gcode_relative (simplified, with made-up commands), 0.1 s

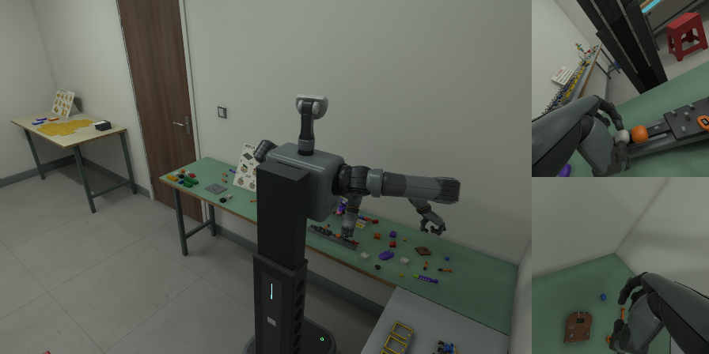R 497 -457 923, 0 1 -100, 25 -97 -1, 13, tips 17 26 108, 26 67 109, 6 44 75, -13 40 67. L 342 -93 825, 0 1 -100, 96 28 0, 8, tips 17 -28 108, 25 -61 109, 6 -44 64, -13 -42 57. Base. Camera -989 -595 1889, 71 54 -46, 61 -80 0

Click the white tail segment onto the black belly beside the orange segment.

T1 G91 G1 X0.0 Y0.0 Z0.0 A0.0 B0.0 C0.0 S13.3
T2 G91 G1 X-0.7 Y-1.8 Z-0.8 A0.0 B0.0 C0.0 S0.0
